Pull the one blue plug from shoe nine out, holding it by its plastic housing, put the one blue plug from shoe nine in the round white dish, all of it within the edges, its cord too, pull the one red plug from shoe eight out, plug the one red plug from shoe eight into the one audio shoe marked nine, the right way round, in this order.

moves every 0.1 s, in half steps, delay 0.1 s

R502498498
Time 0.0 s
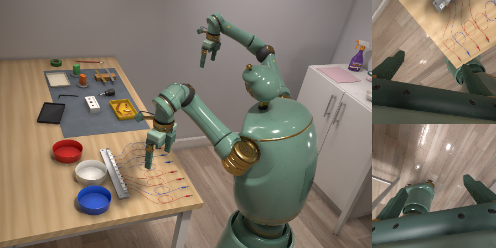C532 R561717737500600500551500586110e627688725 L508719531501600500551500586110e526690597

L502498498
R500498500 L505496493498494498500
L512494486496486497500
L519494481495478495500
L528490474493468491500
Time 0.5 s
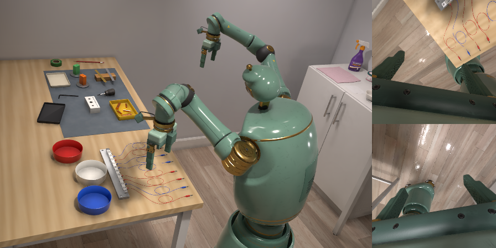C532 R561717737500600500551500586110e627687725 L509718530502600498546501589110e525690596

L536484467490458488500
L543480462486450488500
L551476460482442487500
L561468461478432484500
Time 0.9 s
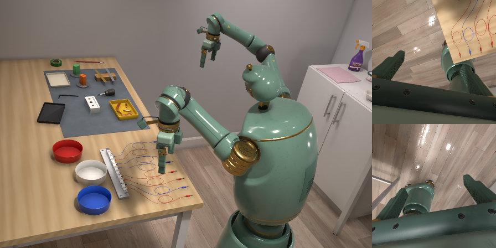C532 R561717737500600500551500586110e627687725 L518714522513599491512507599110e520693590

L568462466472422483500
L575456472466412482500
L580450482462406482500
L582442495454398483500
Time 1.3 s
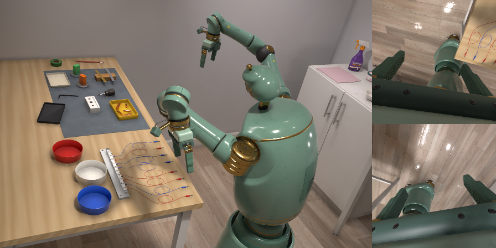C532 R561717737500600500551500586110e627688725 L533705516533593483455531584110e512699581

L580438509446394483500
L575436526442392485500
L567438539437394486500e471546416
L557444546435404488500
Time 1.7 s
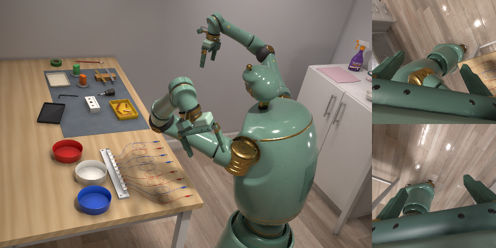C532 R561717737500600500551500586110e627688725 L550692519557581483420559509110e506708565

L545454546437420488500
L538464541443440489500e492538399
L534472530452462486500e502532389
L532474517460480481500e510526386
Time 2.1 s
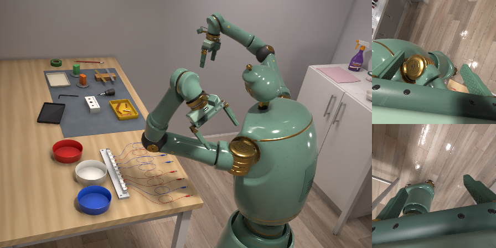C532 R561717737500600500551500586110e627688725 L558683528570569484435554447110e504714550

L531472511470494473500e520520388
L527468510473500463500e530514387
L522462514477498454500e540512387
L513456520481494444500e550510389
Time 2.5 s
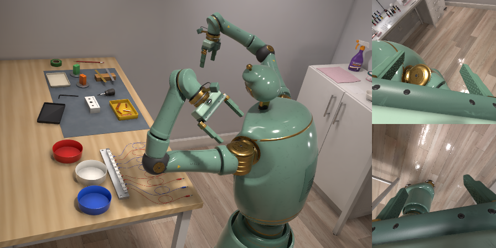C532 R561717737500600500551500586110e627688725 L565676532586544472452549427110e510719520

L501454531484486437500e562502390
L490454537487478431500e571500396
L473456540492470426500e580494404
L455460543496460422500e592488407
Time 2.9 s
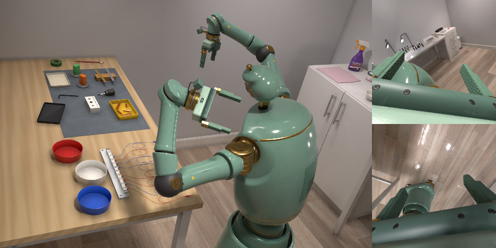C532 R561716737500600500551500586110e627687725 L564666539598494481488556418110e525719497

L438472543504448426500e600484417
L431490540514434435500e605476426
L444512536526422462500e602462444
L475526530535422497500e583450465
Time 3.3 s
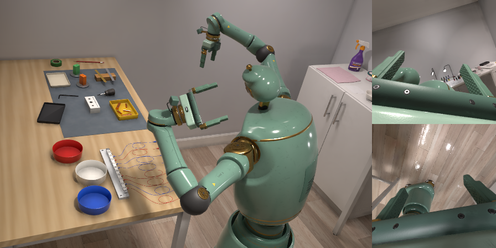C532 R560717737500600500551500586110e627687725 L550662549581445519551552432110e548714481

L507534532534434530500e553450484
L525538532532450552500e529454497
L531542531531462562500e515452505
L531544531530472564500e509452509
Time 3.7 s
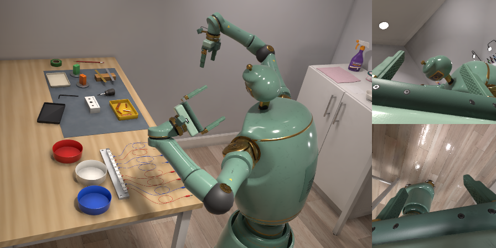C532 R561717737500600500551500586110e627687725 L551670556580457542556579475110e556703480

L530546527532482566500e504450515
L526548525532492564500e497452518
L521548522531500560500e495452521
L518546517531506558500e492454523
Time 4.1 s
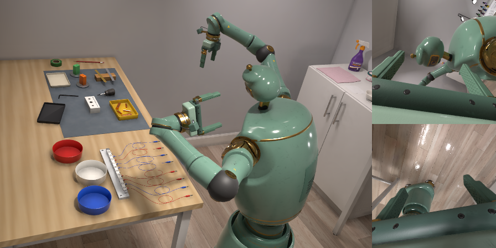C532 R561717737500600500551500586110e627688725 L556679561588484545519598499110e556695482

L514544514532512554500e488458524
L513544510531518549500e486460526
L509542508529524545500e483462528
L505540505530528541500e481466531
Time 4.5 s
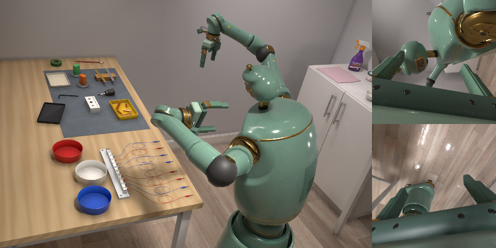C532 R561716737500600500551500586110e627687725 L560691565593514534476594526110e552684489

L503538505529530535500e481468531
L502534502527532531500e479472529
L502530500526532526500e479476529
L500528500525532522500e481480529
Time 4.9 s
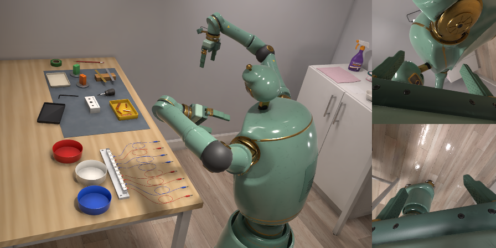C532 R561716737500600500551500586110e627687725 L560699566593533517463577552110e547678496

L498526500523532518500e479484529
L496522499522532514500e479486527
L496518497520530511500e482488525
L496518497517526509500e482492521
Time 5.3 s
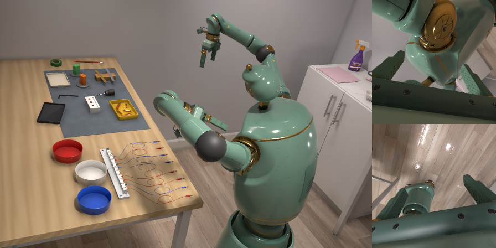C532 R561717737500600500551500586110e627688725 L560704566590543501470561573110e543674502

L498516500515524506500e485492520
L498512500513522506500e487494518
L498510500512518504500e490496515
L498508498510514504500e492496511
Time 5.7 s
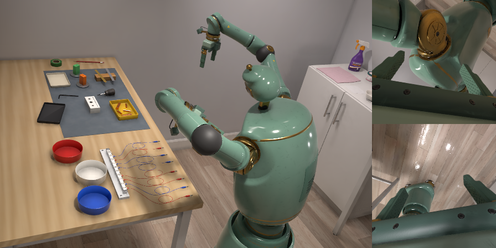C532 R561717737500600500551500586110e627688725 L559708566587548490482551584110e540673506

L498504498506510503500
L500502500504508501500
L500502500502504500500
hold
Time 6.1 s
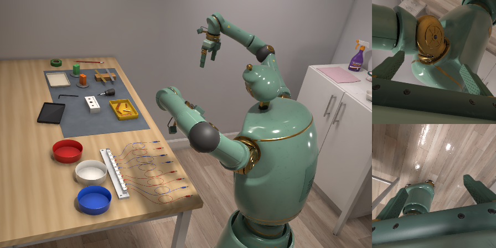C532 R561716737500600500551500586110e627687725 L558709566586549485488547587110e539673507

hold
hold
hold
L478514509501500508460
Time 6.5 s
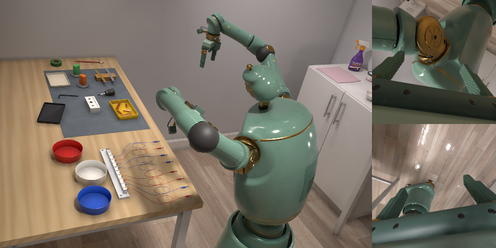C532 R561716737500600500551500586110e627687725 L558709566586550485488547587110e539673507

L454532519503500519460
L435546526504502527460
L422554530503502533460e484480546
L418558533503502535460e477492543
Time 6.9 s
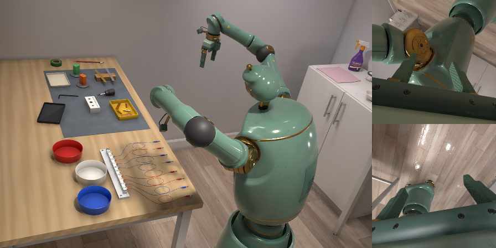C532 R560717737500600500551500586110e627688725 L545718571575564486480543588034e535670515

L415558535504502537481e468508533
L413558535504500537500
L414556533504500537500e471510532
L413556535504502537500e468520525
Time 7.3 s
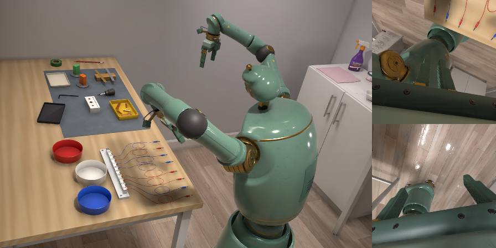C532 R561716737500600500551500586110e627687725 L526731579556582486471534589015e528672522

L411556534504502537500
L413556535504502537500e473518528
L413554535506502537500e470526524
L411554534506500537500e474524526
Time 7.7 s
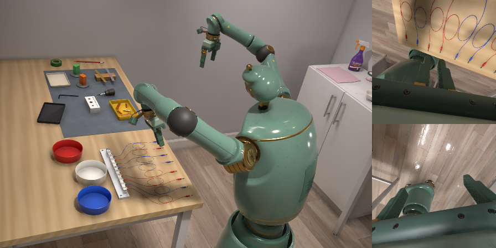C532 R561717737500600500551500586110e627687725 L507743586532594488465523591015e521676529

L411554534504500537500e473526528
L413552535504502537500e472532526
L411550536506502537500e474532526
L411550534506502537500e472540524
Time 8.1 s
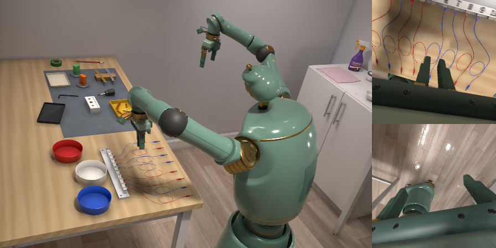C532 R560717737500600500551500586110e627688725 L490754593509599490462513592015e517681534

L416550533504502535500e476536524
L431540527503502529500e482528521
L454524519503500521500e488522514
L476510508502500512500
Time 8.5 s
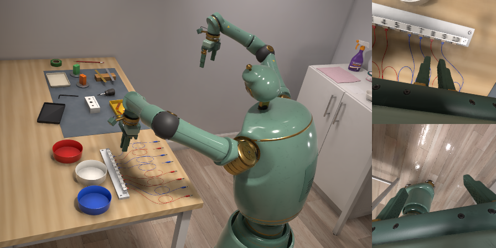C532 R560717737500600500551500586110e627688725 L473764600486599492461502592015e511689541

L493502503
hold
hold
hold
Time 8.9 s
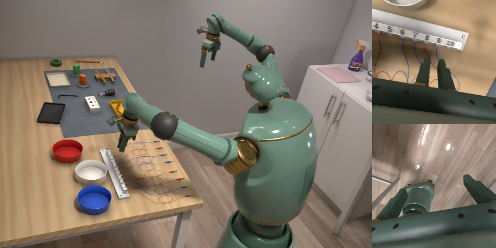C532 R561717737500600500551500586110e627688725 L472765600484598493461500592015e511690541

hold
hold
L500498498
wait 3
L492516497
L485536495
L484540497
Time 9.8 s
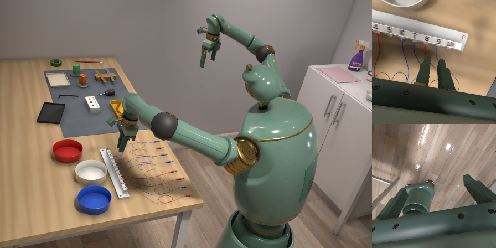C532 R561716737500600500551500586110e627688725 L470767600484598493461500592015e510692542

L488534498
L494522497
L496514497
hold
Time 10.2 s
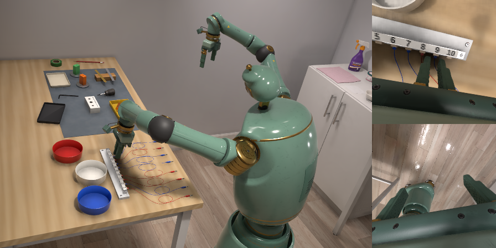C532 R561717737500600500551500586110e627688725 L468774600484598493461500592015e508695543

hold
L502500500
hold
hold
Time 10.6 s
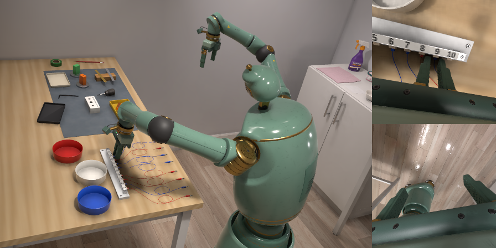C532 R561717737500600500551500586110e627688725 L468775600484598493461500592015e508695543

L500500498
L500500498500500500485
hold
hold
hold
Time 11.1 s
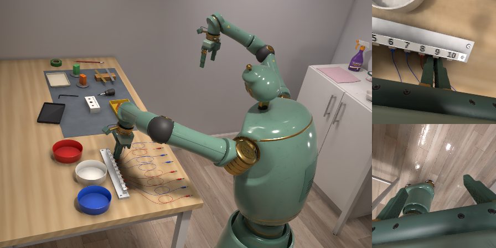C532 R561717737500600500551500586110e627688725 L468775599484598493461500592005e508695543

hold
L504500501
L510500502
L515500505
L517498505
hold
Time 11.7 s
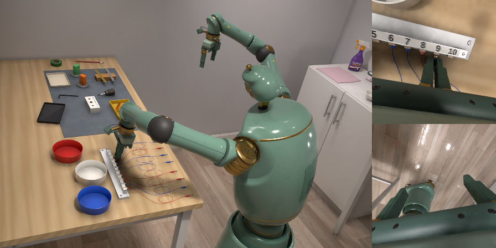C532 R561717737500600500551500586110e627688725 L470775600484598493461500592005e508694543

L504500501
L502500500
hold
L502496500
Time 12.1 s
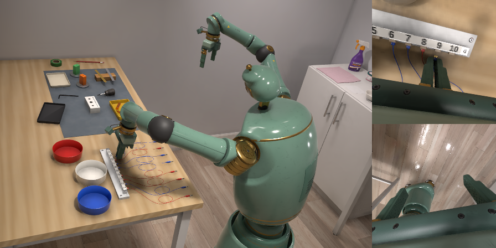C532 R561717737500600500551500586110e627688725 L470775600484598493461500592005e508694543

L505482505499506504500
L511464510496514510500e507484493
L518442517495522515500e508484489
L525428522495528519500e515466494
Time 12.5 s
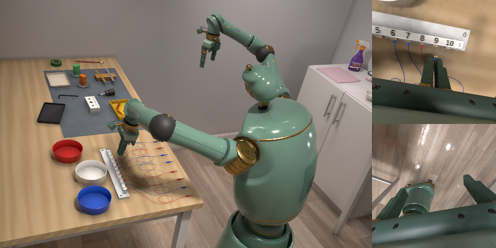C532 R561717737500600500551500586110e627688725 L472768603477597493471500596005e510692542

L533412532494534525500e521454497
L542402541495538530500e522456502
L545400546497540530500e524456500
L545402546499540530500
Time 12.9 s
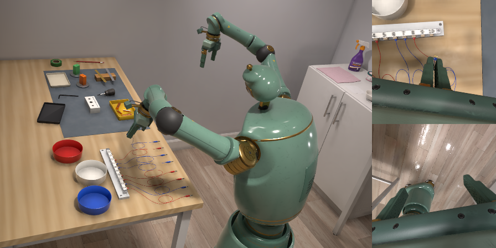C532 R561717737500600500551500586110e627688725 L481747611455590500499500600005e515682541

L545400546503540531500
L549402548505542531500
L549402548507542530500e530466489
L547404548510540528500e525474482
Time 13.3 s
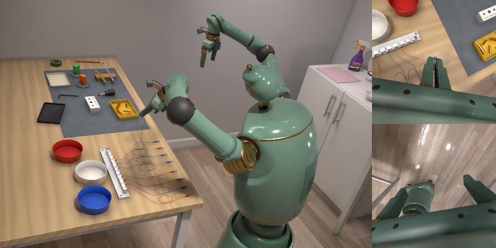C532 R561716737500600500551500586110e627687725 L490728621440578517526500596005e521673540

L545402546512540528500e524478479
L545398546514542529500e520484475
L544396543518542525500e515494470
L540396539521542524500e509502467
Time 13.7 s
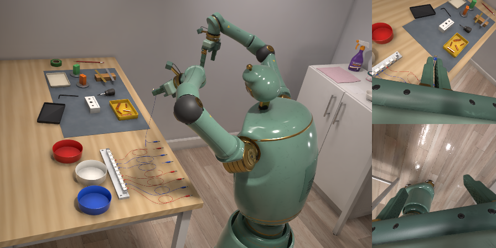C532 R561716737500600500551500586110e627687725 L500706631434562543555500584005e526668536

L535392534521542524500e501510466
L530388529523542522500e497518467
L523386522525542520500
L512382512525538518500
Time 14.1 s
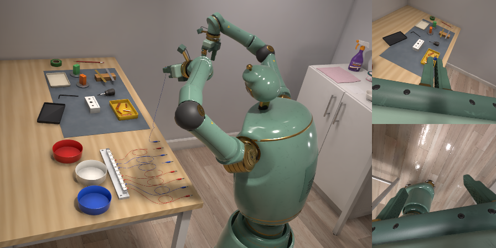C532 R561717737500600500551500586110e627688725 L508679639446539574581500559005e527670527

L495382493517512511500
L479386476506484503500
L473396465502470500500
L467410456500466500500e539460512
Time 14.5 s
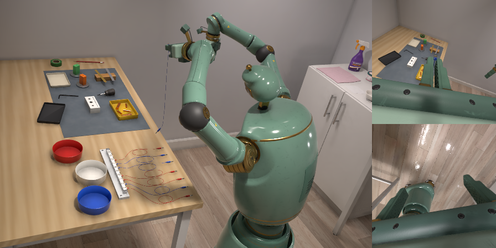C532 R561716737500600500551500586110e627688725 L504655635441531575579500562005e534665526

L454436444500466500500e528474504
L446460435500468500500e522486491
L433480422500468500500e515498480
L427492413500466500500e510506473
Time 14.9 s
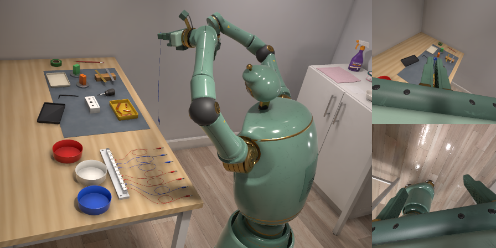C532 R561717737500600500551500586110e627687725 L495645624427531561564500577005e538661526

L418496404500466500500e505512470
L413498397500466500500e503514468
L412500395500468500500e500514472
L413500397500468500500e500514478
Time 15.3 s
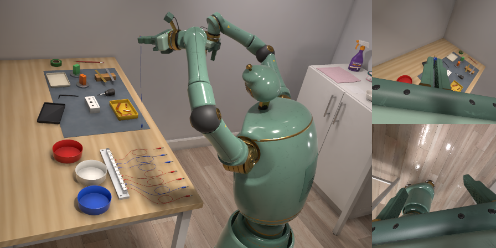C532 R561716737500600500551500586110e627688725 L477644603415531542544500590005e539664520

L417502402500466500500e498510486
L424502409500466500500e497506493
L434500419500466500500e498500502
L441500428500466500500e498496510
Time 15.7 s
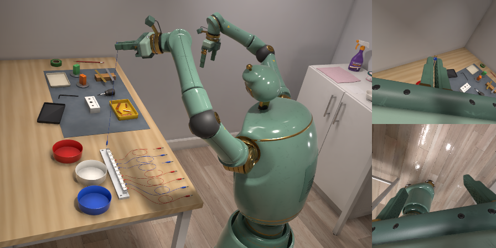C532 R561716737500600500551500586110e627687725 L458644580407531518519500598005e538666516

L451502441500468500500e497492518
L461502453500468500500e498488524
L470500461500466500500e499484530
L477498468500470500500
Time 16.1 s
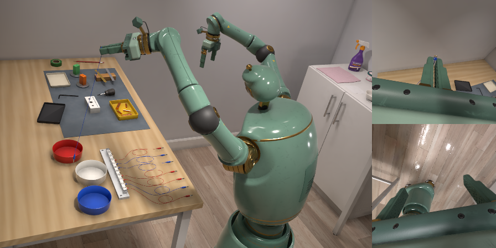C532 R560717737500600500551500586110e627688725 L449644570405531498498500600005e538665519

L487500482500482500500
hold
hold
hold
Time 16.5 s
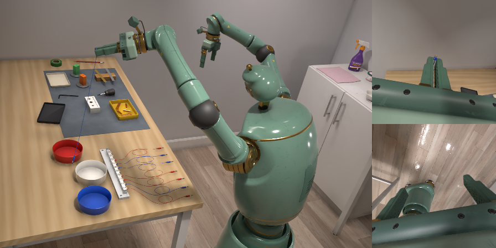C532 R561717737500600500551500586110e627687725 L447644567406531488487500599005e538662524

hold
hold
L502500500
hold
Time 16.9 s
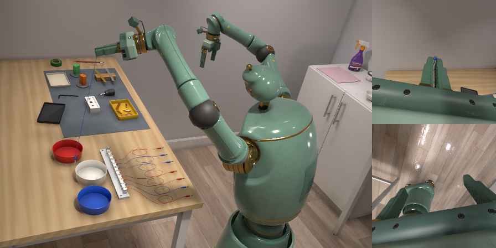C532 R561717737500600500551500586110e627687725 L447644567406531488487500599005e538662524

L502498500
L502498500
hold
hold
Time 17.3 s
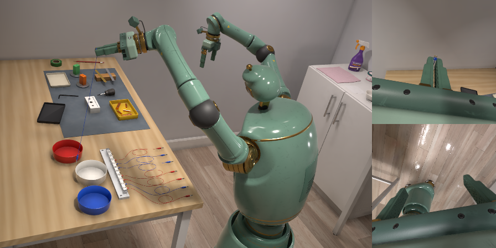C532 R561717737500600500551500586110e627687725 L447644567406531488487500599005e538662524

hold
hold
hold
hold
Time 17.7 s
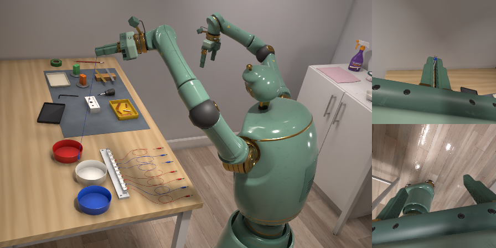C532 R561717737500600500551500586110e627687725 L447644567406531488487500599005e538662524

hold
hold
hold
hold
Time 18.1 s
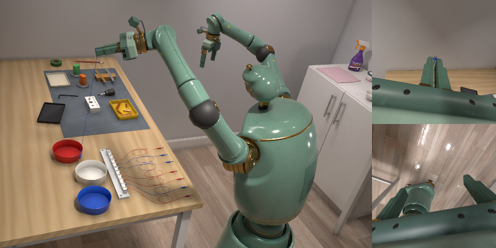C532 R561717737500600500551500586110e627687725 L447644567406531488487500599005e538662524

L502546500
L502594500
L498612498e483542453
L500612498e480544460
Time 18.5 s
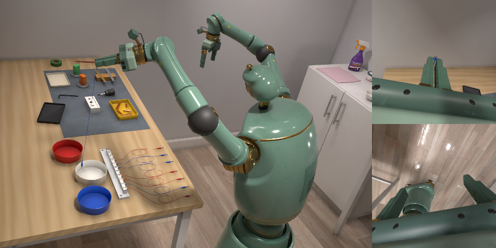C532 R561717737500600500551500586110e627688725 L447661567406531488487500599005e536668516

L502608500e483538469
L502604500e484536475
L502590498e485532481
L500570498e488524488
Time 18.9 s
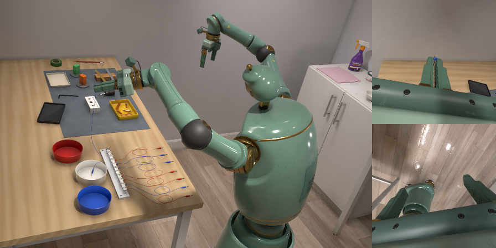C532 R561717737500600500551500586110e627688725 L447683567406531487487500599005e533676510

L500538500e493512495
hold
L502500498
L502498498
